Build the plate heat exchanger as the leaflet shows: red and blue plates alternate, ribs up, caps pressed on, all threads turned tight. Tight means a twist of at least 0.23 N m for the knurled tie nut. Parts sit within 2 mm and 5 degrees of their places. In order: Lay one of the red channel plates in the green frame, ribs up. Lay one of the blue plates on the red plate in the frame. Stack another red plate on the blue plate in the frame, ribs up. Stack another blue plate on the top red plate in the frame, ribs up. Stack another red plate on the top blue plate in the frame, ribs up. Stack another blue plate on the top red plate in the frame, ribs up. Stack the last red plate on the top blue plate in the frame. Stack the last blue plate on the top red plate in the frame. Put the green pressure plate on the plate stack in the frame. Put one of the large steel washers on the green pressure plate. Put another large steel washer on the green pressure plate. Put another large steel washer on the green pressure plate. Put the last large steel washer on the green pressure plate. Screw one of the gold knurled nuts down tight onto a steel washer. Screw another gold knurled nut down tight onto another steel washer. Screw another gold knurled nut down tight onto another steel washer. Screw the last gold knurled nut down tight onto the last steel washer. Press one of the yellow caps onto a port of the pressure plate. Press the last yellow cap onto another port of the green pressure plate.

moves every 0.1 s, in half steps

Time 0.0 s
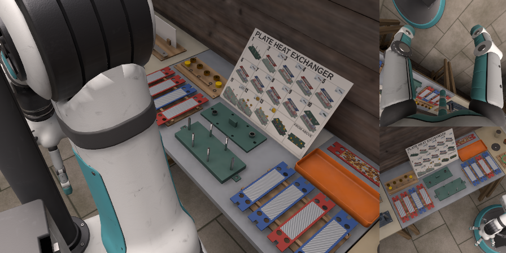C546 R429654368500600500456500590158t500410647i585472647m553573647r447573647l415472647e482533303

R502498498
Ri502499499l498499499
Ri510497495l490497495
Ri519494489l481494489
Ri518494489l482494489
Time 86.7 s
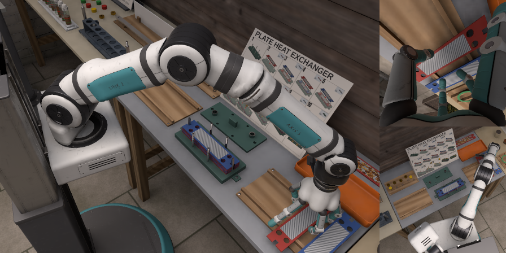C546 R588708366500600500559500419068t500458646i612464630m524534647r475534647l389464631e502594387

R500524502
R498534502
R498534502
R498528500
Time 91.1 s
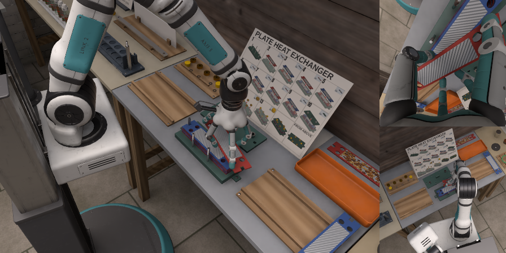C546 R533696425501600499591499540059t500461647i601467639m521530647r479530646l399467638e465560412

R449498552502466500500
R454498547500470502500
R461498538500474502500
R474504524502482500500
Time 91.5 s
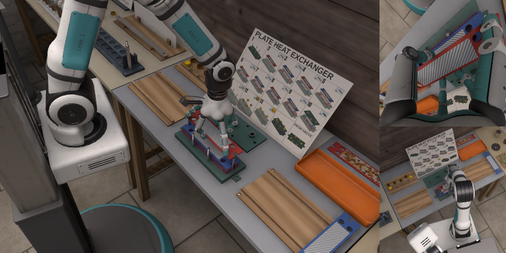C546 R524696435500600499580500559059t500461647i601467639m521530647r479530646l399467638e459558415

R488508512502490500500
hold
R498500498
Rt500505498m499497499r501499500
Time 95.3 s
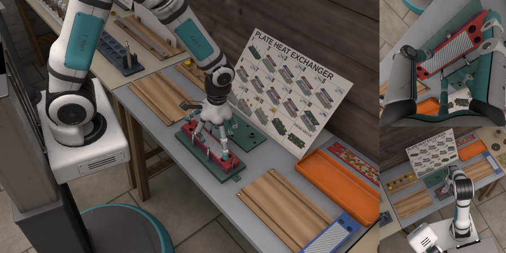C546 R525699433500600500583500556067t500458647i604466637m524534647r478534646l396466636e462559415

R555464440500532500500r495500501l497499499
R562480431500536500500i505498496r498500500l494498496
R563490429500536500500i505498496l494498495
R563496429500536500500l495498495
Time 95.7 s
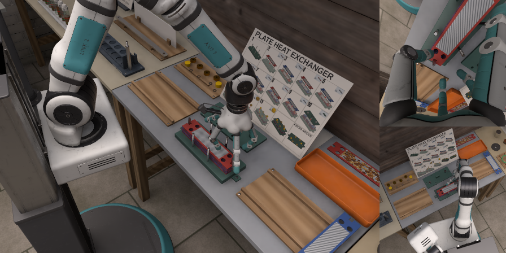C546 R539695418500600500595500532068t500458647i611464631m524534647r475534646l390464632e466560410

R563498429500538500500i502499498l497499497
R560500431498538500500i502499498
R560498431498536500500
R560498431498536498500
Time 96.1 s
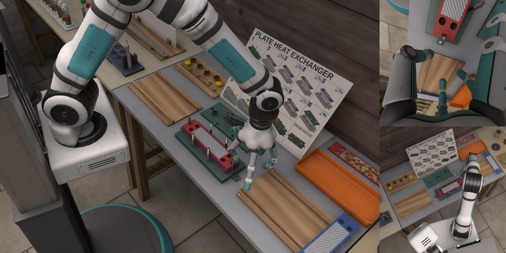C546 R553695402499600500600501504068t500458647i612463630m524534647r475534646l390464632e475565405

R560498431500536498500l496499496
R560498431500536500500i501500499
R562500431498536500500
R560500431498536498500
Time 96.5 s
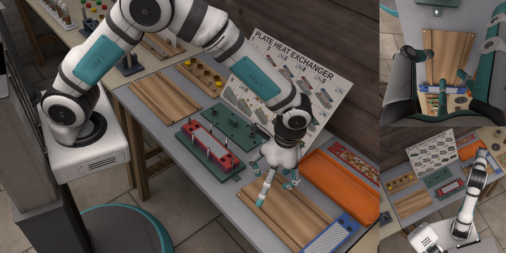C546 R567695387499600500597501476068t500458647i611464630m524534647r475534646l390464632e484572399

R560498433500536498500
R560498433500536498500
R560498431498536500500
R560498431498536500500
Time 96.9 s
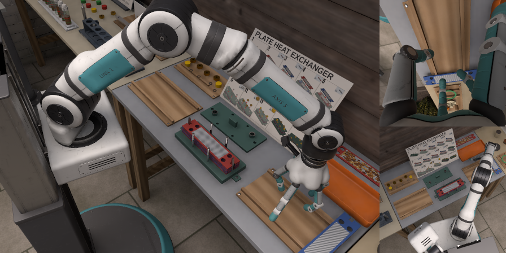C546 R581695372499600500587501450068t500458647i611464631m524534647r475534646l390464632e493581392

R562500433498536498500
R562506433500536498500
R560514433500536498500
R553532438498534498500
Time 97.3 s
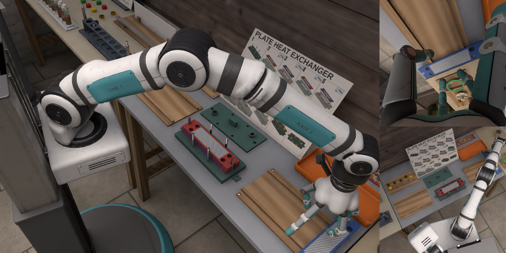C546 R595698357500600501570500428068t500458647i611464631m524534647r475534646l390464632e502595385

R545546451498528500500
R527548470500516500500
R510540488498506498500
R500520498
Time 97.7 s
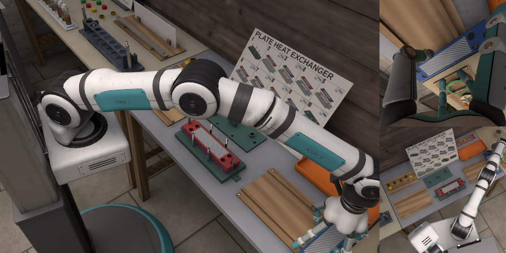C546 R600708351500600500561500421068t500458647i611464631m525534647r475534646l390464632e508610380

hold
hold
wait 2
R495496503
hold
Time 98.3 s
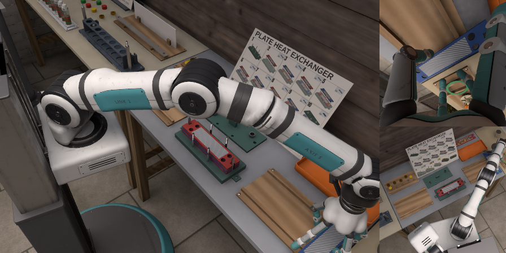C546 R600708351500600500561500421068t500458647i611464631m525534647r475534646l390464632e508610381

R497496504
hold
hold
hold
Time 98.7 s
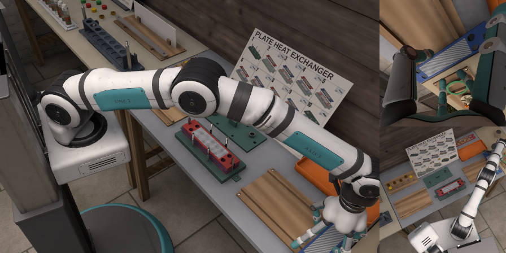C546 R600708352500600500561500421068t500458647i611464631m525534647r475534646l390464632e508610381

R501508496500502500500
R503522492
R503532494502502500500
R500534498
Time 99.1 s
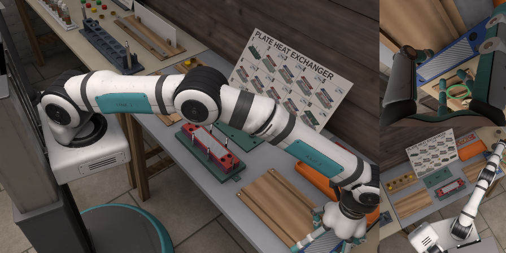C546 R601713350500600501560501420068t500458647i611464631m525534647r475534646l390464632e510614380

R498530500
R498522500
R498510500
hold
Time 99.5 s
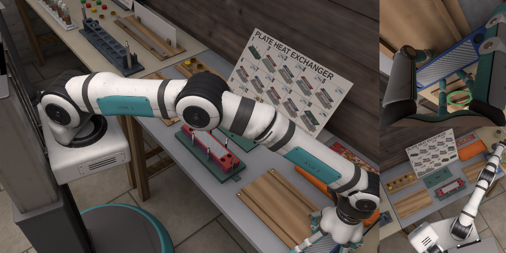C546 R601718350500600501560501420068t500458647i611464631m525534647r475534646l390464632e510618379

R498496502
R498498502t500504500m498496499r502497500l497499497
Rt500505500m497495499r503496500
Rt500505500
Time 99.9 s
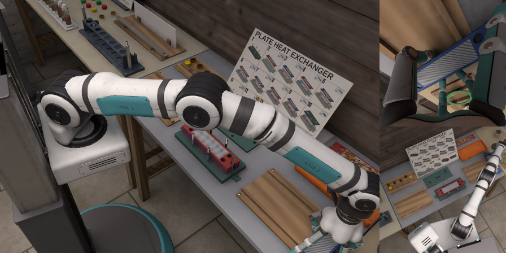C546 R601718350500600501560501420062t500461647i611464631m523532647r477532647l389464631e510618379

Rt500505500m497496500r503496500
Rt500502499m499499499r501499499l498499498
Rt500504498i499500501m498497499r501498499l501500500
Ri497501502l502501502
Rt500505499i496501503m498496499r502496499l503501503
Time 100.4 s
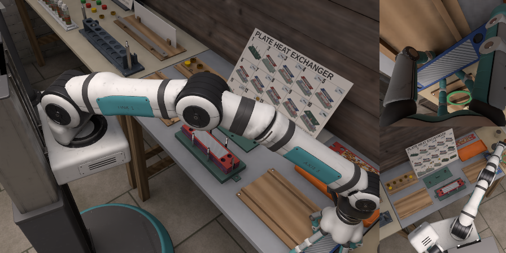C546 R601718350500600501560501420060t500462646i609464633m522531646r478531646l392465634e510618379

Ri497501503l502501502
Ri494502505
hold
R498488502i497501502l501500501
R498470502
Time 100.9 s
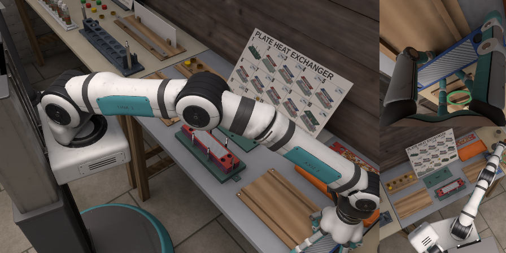C546 R601717350500600501560501420060t500462647i603466637m522531646r478531646l394466635e510617379

R495450503i499500500
R488436510498496500500i497501502
R478432521500490500500
R468440533500482500500
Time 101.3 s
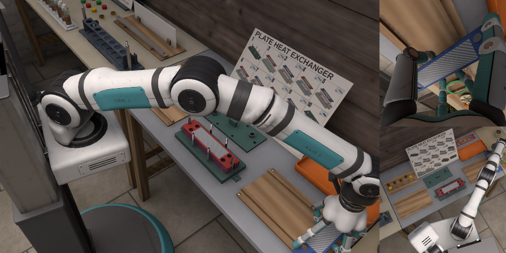C546 R599705353500600500563500423060t500462647i601467638m522531646r478531646l394465635e507607381

R458454542500478500500
R454464547500476500500
R448474554500472500500
R443480561500466502500
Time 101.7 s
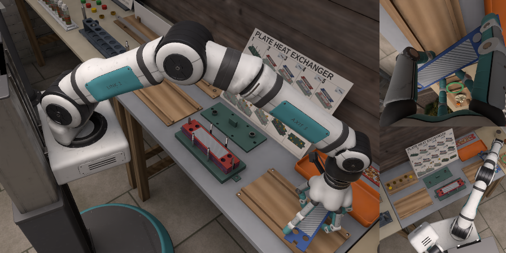C546 R589697363501600500577499436060t500462647i601467639m522531646r478531646l394465635e500591387

R438486567500464502500
R436490568502464500500
R436494566502466500500
R436496566500466502500
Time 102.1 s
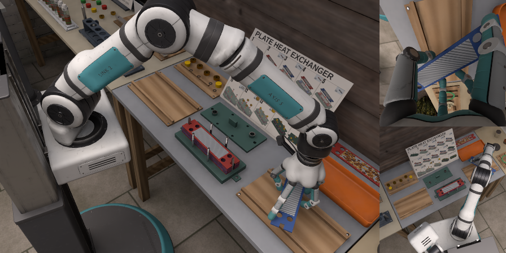C546 R578696376501600500590499456060t500462647i601467639m522531646r478531646l394465635e491578394

R436498566500464502500
R436498566500464500500m500496499r500497499
R436496566502464500500
R436496566502464500500
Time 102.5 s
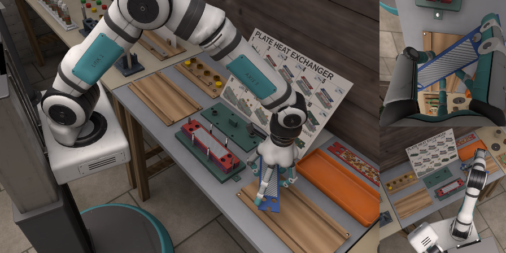C546 R562696393501600500599499486060t500462647i601467639m522531646r478531646l394465635e482570400

R438498567500464500500
R438498567500464502500
R436498564500466502500
R436498564502466500500
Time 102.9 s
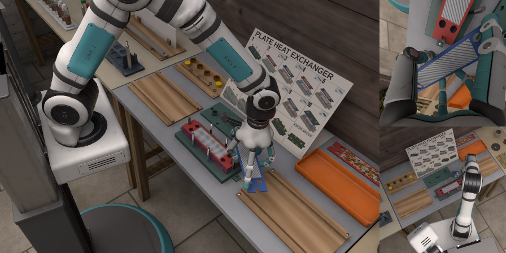C546 R549696407500600499599500513060t500462647i601467639m523531646r477531646l394465635e473564406

R438498567502464500500
R438498567500464502500
R436498564500464502500
R436498564502464500500
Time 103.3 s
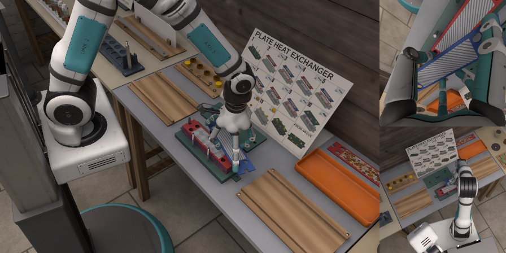C546 R535696422500600499592500540060t500462647i601467639m523531646r477531646l394465635e465560411

R441498559502466500500
R449498552502470500500
R461502540502478500500
R476506522500488502500
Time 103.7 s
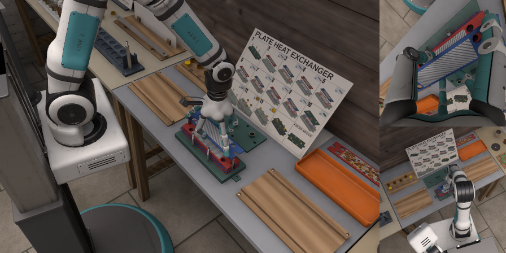C546 R524696434501600500580499560060t500462647i601467639m523531646r477531646l394465635e458558415

R488506508500494502500
hold
R498498498502500500500
R500498498
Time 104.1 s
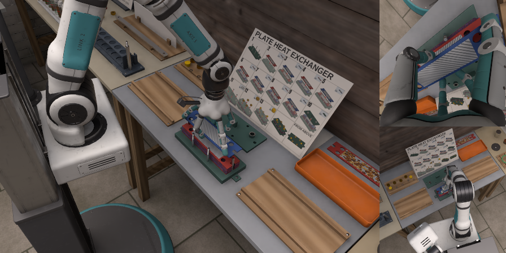C546 R523697436500600500579500562060t500462647i601467639m523531646r477531646l394465635e459558415

hold
R498504498
R498512498500502500500
R498522500
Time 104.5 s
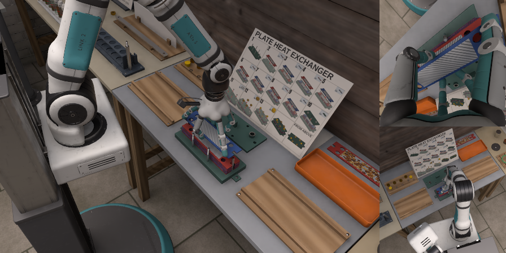C546 R523699436500600500579500561060t500462647i601467639m523531646r477531646l394465635e460558416

R500526500
R500528498
R500528498
R498528498
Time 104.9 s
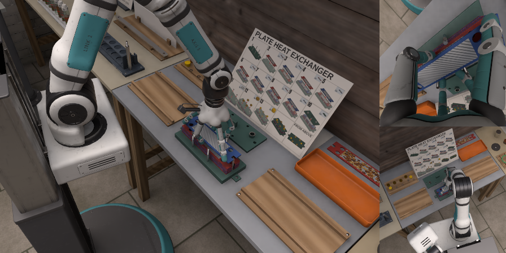C546 R523705436500600500579500561060t500462647i601467639m522531646r477531646l394465635e465561417

R498528500
R498522500t500503499m500498500r500499500
R498510498t500501500m501500500r500500501
Rt500499500m501501500r500501500
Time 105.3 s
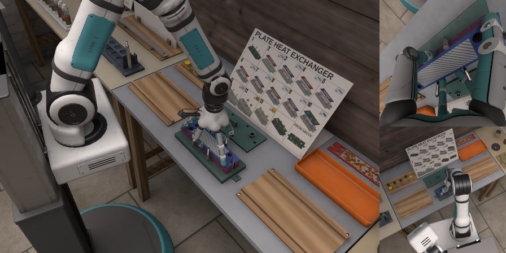C546 R523710436499600500579500561061t500462647i601467638m522531646r477531646l394465635e469563418

Rr499501500
Rt500499500m501501500
Rt500499500m502501500r499501500
Rt500497500m503503500r498502500
Rr499501500
hold
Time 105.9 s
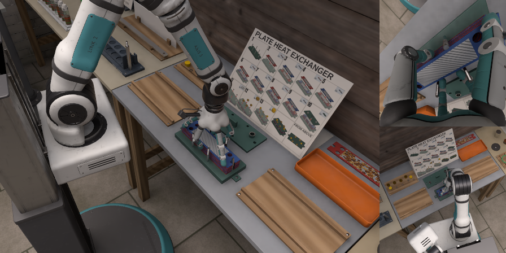C546 R523710436499600500579500561068t500458647i601467638m524534646r476533646l394465635e469563418

Rm502501500
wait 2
R498484500
R503466507i498501501
R516452523i499500501m500499500
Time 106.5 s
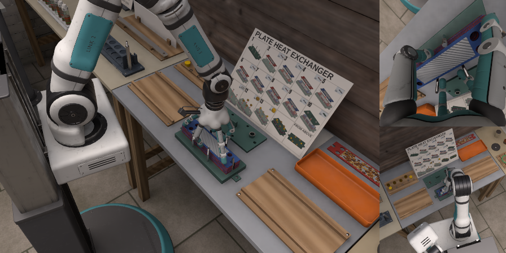C546 R523706437500600500579500561069t500457647i600467639m525535646r476533646l394465635e466561418

R531448544500498498500t500504499i513496490r501499500l493498494
R546460563t500507499m497497500r503496500
R555478572500498500500t500510499m495494500r505493500
R558494579t500511500m494492500r506491500
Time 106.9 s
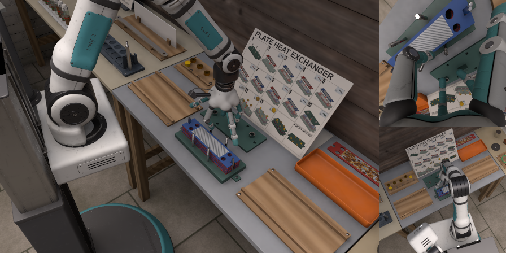C546 R533698449500600500578500562060t500464646i612464630m523532646r478530646l388464630e467562422

R558504579500498500500t500511500m493491500r507491500
R551518569502496500500t500511500m493491500r507491500
R543530558t500505500m493491500r506492500
R527534535t500505500m494492500r503496500
